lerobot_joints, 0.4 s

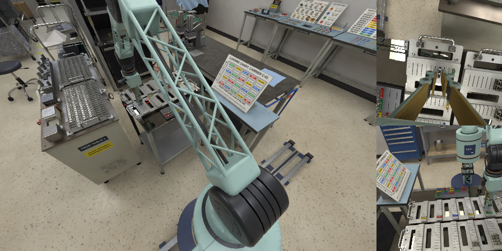R joints 0 57 80 0 44 86, 952 6 70, 0 0 -100, 100 7 0, 13. Torso joints 147. Camera 43 167 795, 53 -36 -77, -56 -83 0
{"j1.pos": -0.3, "j2.pos": 56.6, "j3.pos": 79.9, "j4.pos": 0.2, "j5.pos": 43.8, "j6.pos": 86.2, "grip.pos": 7, "t1.pos": 147.4}

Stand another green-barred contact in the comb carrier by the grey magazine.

{"j1.pos": 0.2, "j2.pos": 54.8, "j3.pos": 81.5, "j4.pos": 0.3, "j5.pos": 43.9, "j6.pos": 85.7, "grip.pos": 7, "t1.pos": 147.5}
